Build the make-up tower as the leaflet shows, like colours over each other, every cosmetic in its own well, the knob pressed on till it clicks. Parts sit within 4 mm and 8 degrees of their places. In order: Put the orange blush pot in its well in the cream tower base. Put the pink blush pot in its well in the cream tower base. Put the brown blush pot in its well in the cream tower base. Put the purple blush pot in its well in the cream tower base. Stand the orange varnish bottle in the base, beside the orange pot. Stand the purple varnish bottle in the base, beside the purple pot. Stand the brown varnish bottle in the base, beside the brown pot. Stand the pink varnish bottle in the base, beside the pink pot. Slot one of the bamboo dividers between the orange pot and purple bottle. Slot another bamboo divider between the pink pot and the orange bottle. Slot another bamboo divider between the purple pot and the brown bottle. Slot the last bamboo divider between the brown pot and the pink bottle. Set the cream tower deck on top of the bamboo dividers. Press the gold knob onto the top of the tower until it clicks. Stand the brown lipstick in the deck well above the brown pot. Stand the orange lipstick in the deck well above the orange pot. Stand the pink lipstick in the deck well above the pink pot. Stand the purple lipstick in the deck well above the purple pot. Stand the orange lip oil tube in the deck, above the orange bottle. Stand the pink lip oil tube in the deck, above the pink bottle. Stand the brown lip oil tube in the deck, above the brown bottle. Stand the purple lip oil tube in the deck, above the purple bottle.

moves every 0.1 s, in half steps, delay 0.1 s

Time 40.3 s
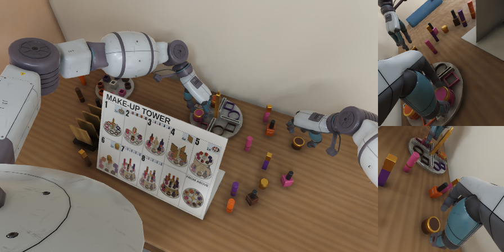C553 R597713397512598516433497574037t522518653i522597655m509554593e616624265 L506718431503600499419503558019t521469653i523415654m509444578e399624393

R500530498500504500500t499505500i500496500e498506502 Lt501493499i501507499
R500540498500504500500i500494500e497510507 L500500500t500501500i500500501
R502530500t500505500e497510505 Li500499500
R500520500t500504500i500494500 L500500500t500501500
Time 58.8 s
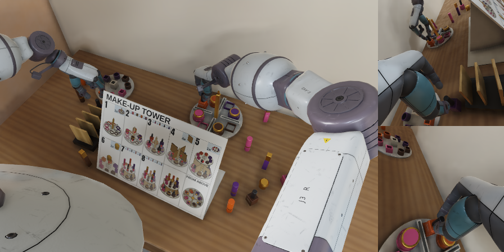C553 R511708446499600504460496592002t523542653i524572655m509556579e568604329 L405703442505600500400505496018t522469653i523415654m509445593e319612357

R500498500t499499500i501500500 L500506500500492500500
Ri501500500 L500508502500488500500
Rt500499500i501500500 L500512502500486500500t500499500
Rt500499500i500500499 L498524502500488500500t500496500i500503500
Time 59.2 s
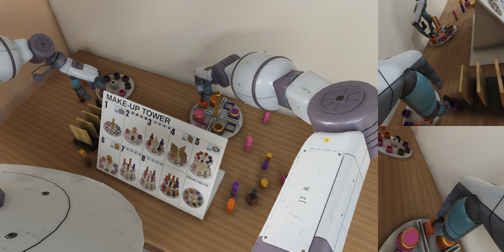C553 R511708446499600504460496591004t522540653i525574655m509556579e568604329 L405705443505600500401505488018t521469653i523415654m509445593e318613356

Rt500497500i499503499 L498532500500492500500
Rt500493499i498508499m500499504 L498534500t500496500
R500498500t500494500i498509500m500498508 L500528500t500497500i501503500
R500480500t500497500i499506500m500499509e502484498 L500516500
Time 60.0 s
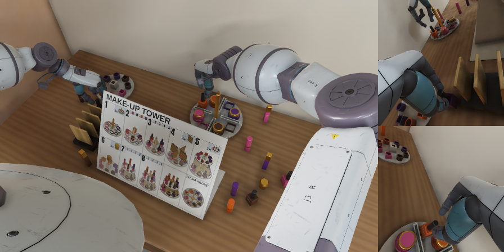C553 R512692444499600504460496592017t521532653i523585654m509554589e571595326 L405712443505600500401505484006t522461653i524422654m509445593e319615357

R519408445498496500500m499500503e544430450 Lt500497500i500503500
R527430425498496502500m499500503e554434437 Lt500497500
R531452407498496502500 L504498499t500497500i501503500
R537480396498496502500m500500502e575478419 L515488503500494500500t500497500i500501500e503492503
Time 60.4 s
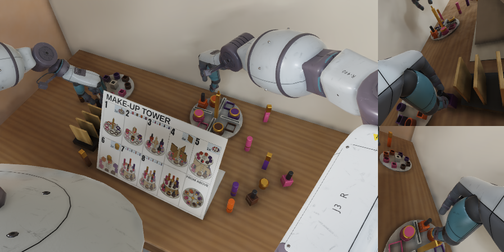C553 R517680430499600504458496591018t521531653i523585654m508554592e581581314 L405712443505600500401505484003t522458653i524424655m509445593e319615357

R540496391498494500500e580502415 L532476507500488500500t500496499i500504499m500500499e508482509
R540512391 L560468514500478500500t501490497i502511497m500500496
R540518391498494502500e576522414 L586464519500472500500t502484494i503516494
R538520392e575534408 L599466522500466502500m500500496
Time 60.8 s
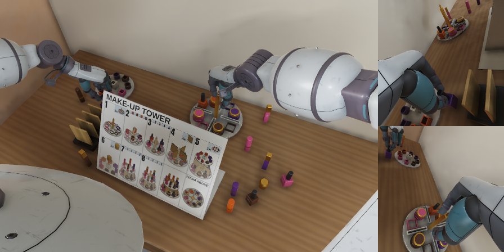C553 R524680409498600505455495589018t521531653i523585654m508554593e596581297 L416706445505600500404505471000t522456653i524426654m509445589e322611360

R540520391498496502500e570532405 L603468525500462502500t501484495i502516495m500500496e543468538
R539518394498496500500e558522406 L605468523500462502500m500500496e550468541
R537520396498494500500e559544402 L603472521500462500500t502484495m500500496
R536518398498494500500e554546399 L600472520502464500500m500500496
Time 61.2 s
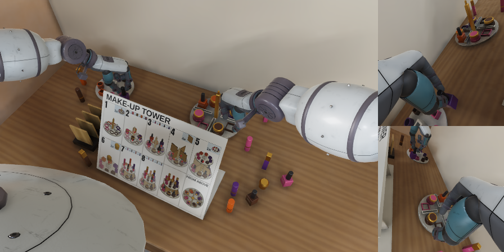C553 R532683388498600505452495588018t521531653i523585654m508554593e609587277 L437700450504600501415504447000t521456653i524427655m509445585e333604369

R536522398e544536401 L600478518502464500500e562482542
R538514400500496500500e536518398 L603472515502464502500m500500496e559502538
R535520396500494502500e535538386 L603476513500462502500
R537528394498494502500e532554381 L604476509502462502500e577498543
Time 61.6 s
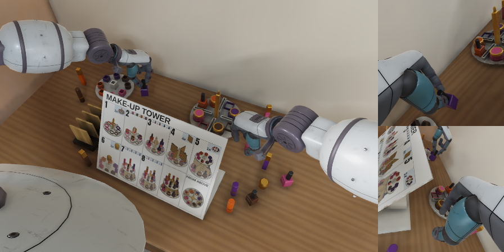C553 R540688364497600505449494586018t521531653i523585654m508554593e618595255 L460694454503600501434503425000t521456653i524427655m509445580e346601377

R539530396498496502500 L610470507504462501500m500499498e583496542
R536546402498496500500 L608478499502460502500e591498542
R530550418500496500500e509548408 L609470501502460500500e601488540
R518554443e506548440 L607472496502460502500e608488536
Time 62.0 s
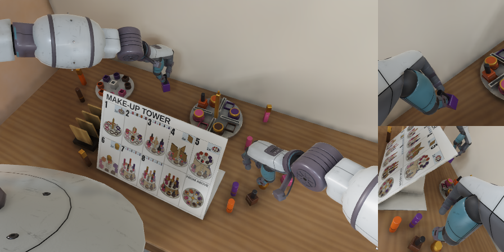C553 R547697345496600505447494584018t521531653i523585654m508554593e621604233 L482689454503600503457504410001t521456653i524427655m509444578e364600385

R510548471 L607476492502460502500e613490533
R503530493 L610472487502462502500e618488528
L607476483502462502500e623488523
L608476479502460502500e630490517
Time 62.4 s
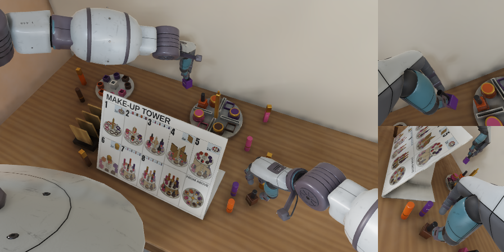C553 R548703344496600505447494584018t521531653i523585654m508554593e622608230 L503683451502600504482504402001t521456653i524427655m509444578e387598391

L609476475502460502500e635492510
L609486475502462502500e640496503
L609502475502462502500e644506496
L599532477502464502500e637528491
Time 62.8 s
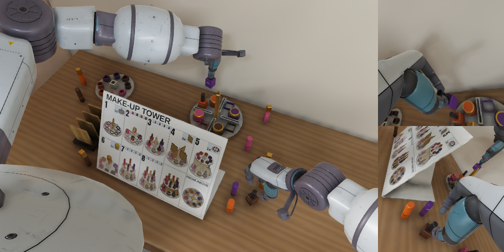C553 R548702343496600505447494584018t521531653i523585654m508554593e622608230 L523681447501600505506505400001t521456653i524427655m509444578e414597392

L588556481502468502500e624544486
R500500500 L561580487500478502500e595552486
L537590492500486500500t504484495e565556488
L513582495e538550494
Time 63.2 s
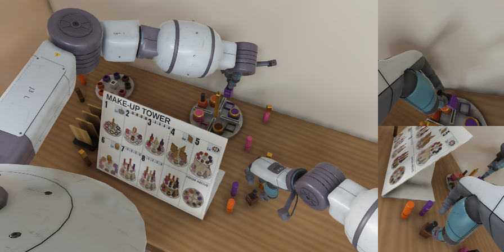C553 R548702343496600505447494584018t521531653i523585654m508554593e622608230 L537698444500600505524504403001t521456653i524427655m509444578e435607390

L503562497502498500500
L500530500
L500512500
hold
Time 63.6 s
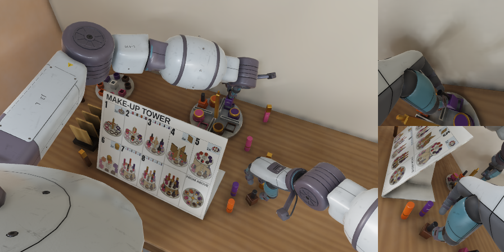C553 R548702344496600505447494584018t521531653i523585654m508554593e622608230 L537703444500600506524505403001t522456653i524427655m509444578e437612389

hold
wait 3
R500502502 L500500500
hold
hold
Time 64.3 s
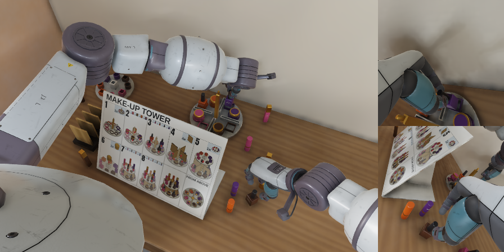C553 R548702344496600505447494584018t521531653i523585654m508554593e622608230 L537704444500600506524505403001t522456653i524427655m509444578e437612389

hold
L502500500502502500500
L504502499504504501500
L504508499
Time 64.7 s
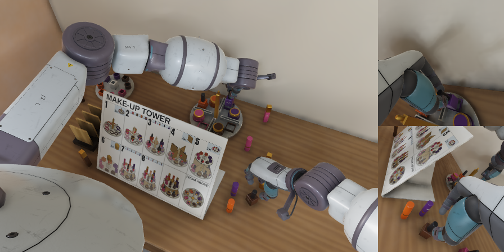C553 R548703344496600505447494584018t521531653i523585654m508554593e622608230 L537704444500600507522507403001t522456653i524427655m509444578e437612389

L502514500502500500500
L500518500
L500518500
L500514500
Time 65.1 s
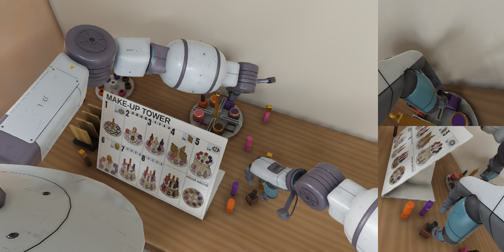C553 R548703344496600505447494584018t521531653i523585654m508554593e622608230 L537708444500600508523508403001t522456653i524427655m509444578e438614389

L500512500
hold
hold
L500500500
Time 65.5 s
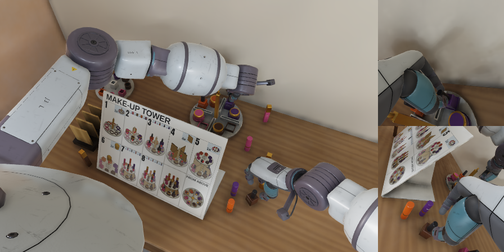C553 R548703344496600505447494584018t521531653i523585654m508554593e622608230 L537709444500600508523508403001t522456653i524427655m509444578e438615389

hold
Lt502488496i502512496
R500504500500504500500 Lt501496499i501504499
R500508500500508500500 L500498500t500501500i500499500
R500510500500512500500
R500514500500514500500t500502500i499500500 Lt500501500i500499500
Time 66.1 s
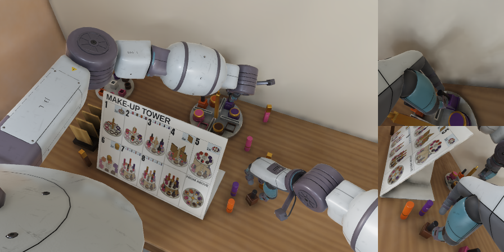C553 R548704344496600505451494587018t521531653i523585654m508554593e622609230 L537708444500600508523508403003t522458653i524425655m509444578e438615389

R498524500500512500500t500505500i500497500
R498532500500508500500t500505500 Lt500503500i499497500
R500534500t500505500i500496500 Lt500507500i499493500m500502503
R500528500t500504500i500496500 L500498500t500507500m500501505
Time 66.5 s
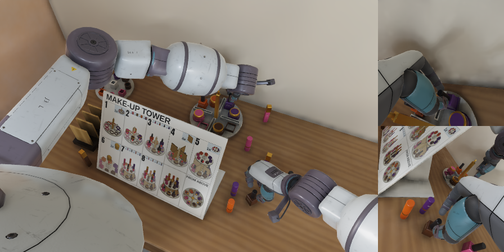C553 R548710344497600504456495590012t521536653i523583654m508554593e622613231 L537708444500600508523508403008t521461653i523422655m509445579e438615389

R500516500t500504500 L498480500i499496500m500501510e496480501
Rt500504500i501496500 L496458501i500499500m499500510
Rt500504500i501496500 L486426503500502500500m499500506
Rt500504500 L470412504498504500500m500501504e455446510
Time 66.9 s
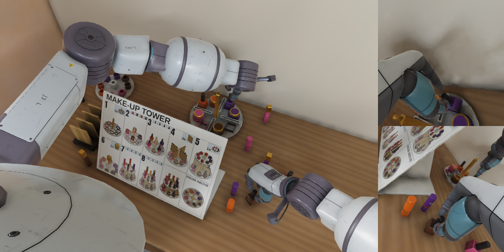C553 R548712344496600505456494590004t522541653i524578655m508554593e622614232 L536698444500600508522508403014t521466653i523418655m508446590e435610390

Rt500504500i500496500 L447410509498506500500m500500503e433438512
Rt500505500i500496500 L427420513498508500500e413442512
Rt500502499i500498499 L409442515496508501500e398458511
R498498502t501508497i501493497m500500497 L398458520496510501500e387466508
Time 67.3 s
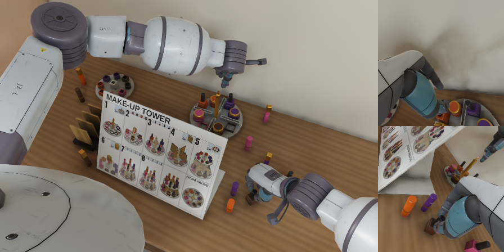C553 R548711344497600505456494590002t522543654i524576655m508554593e622614232 L520684446500600507516507402014t521466653i523418655m508446593e419599392

R499486515500496500500t501515494i502486495m500499496 L390476519496512501500e384478504
R496472531500492500500t502517494i503485495 L387490518496512501500e379490499
R491460561500486500500m500500496 L387496518496512501500e380492493
R485456585500482498500i502485495m500500496 L387500516496512501500e385494488
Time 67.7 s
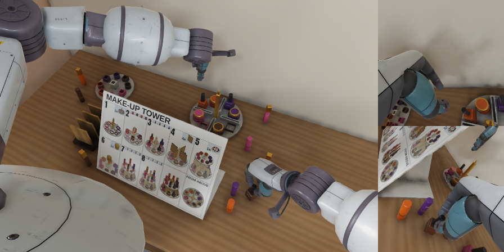C553 R547707350496600505452494587000t522545652i525575654m508554589e621610238 L501681450500600506509506401014t521466653i523418655m508446593e395595392

R485456603500478498500m500500496 L386502510496512501500e384496482
R486456607500476500500m500500496 L385500506498512500500e382498476
R486458607500476500500 L386498502498512500500e387496471
R486458607500476500500m500500496 L387498496496512501500
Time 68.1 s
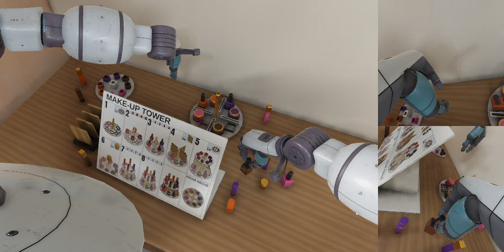C553 R544697374496600504436495577000t522545652i524575654m509554583e618603259 L474681451500600504499504400014t521466653i523418655m508446593e371595387

R484458608500476500500 L388496491496512501500
R484462608500476500500m500501497 L387500487496510501500e390508454
R485466610502476500500 L388500483498510500500e388508446
R485472612502476500500 L389498479498512498500e393510441
